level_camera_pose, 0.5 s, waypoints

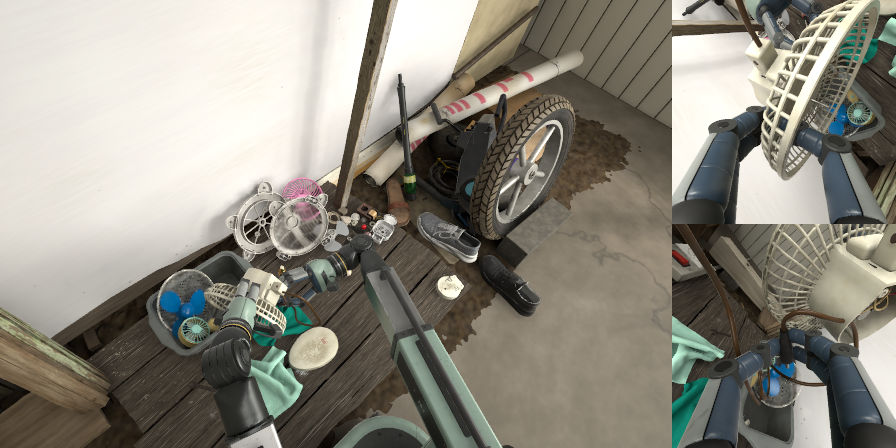R -59 967 431, -83 14 -54, -38 -85 37, 6, tips 0 -11 145, 12 11 146, -12 14 147. L -125 831 375, -3 65 76, -30 72 -62, 0, tips 0 1 142, 12 -11 146, -12 -14 146. Camera 1340, 7 82 56, 100 -8 0
R485742358417514446462415537006t500500500i500500500m500500500 L469708344497565576470572438000t500500500i500500500m500500500

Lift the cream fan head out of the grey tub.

R487741361412521457462415537000t500534477i500473485m500470485 L469707344497564577471573438000t500479486i500528483m500524487
